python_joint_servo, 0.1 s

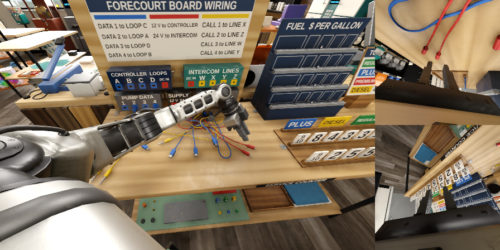R joints 105 85 -93 129 70 -70 48, 445 -330 241, 64 0 -77, 0 100 0, 27. L joints 54 18 -46 65 79 -77 -57, 557 39 63, 5 -64 -77, 100 8 0, 27. Torso joints 443. Base. Head 32 43. Camera 111 43 471, 62 38 -68, 52 -85 0
right.servo_j([1.827, 1.478, -1.621, 2.253, 1.216, -1.226, 0.839])
right.gripper.move(0.027)
left.servo_j([0.943, 0.317, -0.796, 1.143, 1.376, -1.337, -0.992])
left.gripper.move(0.027)
torso.move(0.443)
base.move(0.000, 0.000, 0.000)
head.move(0.551, 0.750)

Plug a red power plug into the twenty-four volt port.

left.servo_j([0.939, 0.302, -0.798, 1.115, 1.378, -1.330, -1.022])
head.move(0.549, 0.750)
